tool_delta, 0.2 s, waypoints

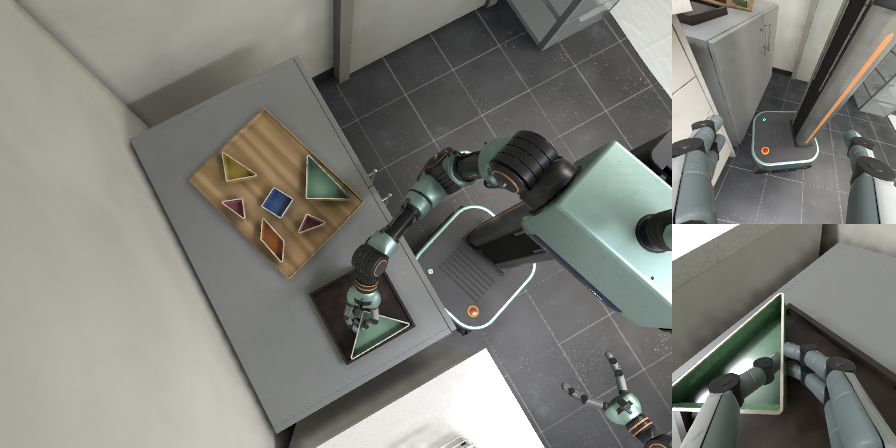R 68 1328 -61, -8 70 -71, -97 11 22, 0, tips 0 -8 145, 12 6 146, -12 7 146. L 708 1343 -190, -45 53 72, 79 -14 59, 126, tips 0 75 145, 12 -74 147, -12 -74 147. Base. Camera 1393, 0 99 17, 100 0 0

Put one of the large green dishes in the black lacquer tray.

R493501507500500504500t500529481i500478488m500476486 L500500500 B500500500
